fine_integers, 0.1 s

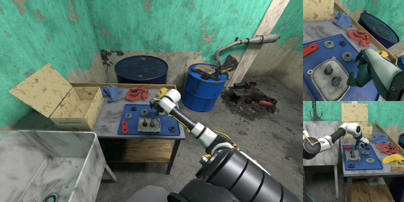R 481 -419 882, 5 20 -98, 97 -26 -1, 22, tips 17 21 106, 17 73 108, 6 44 74, -10 40 66, -21 39 59. Base. Head -39 41. Camera 69 -59 1473, 57 -48 -67, -63 -78 1
48100,-41874,88205,-23809,-18263,-2437,2238,1713,2105,10647,1676,7308,10776,625,4379,7388,-985,4039,6553,-2117,3887,5928,0,0,0,-6823,7109

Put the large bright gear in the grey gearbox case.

48798,-47097,85937,-24876,-16616,-2914,2249,1628,2104,10649,1679,7313,10772,626,4382,7342,-986,4046,6635,-2087,3889,5927,1,-2,4,-6818,7110
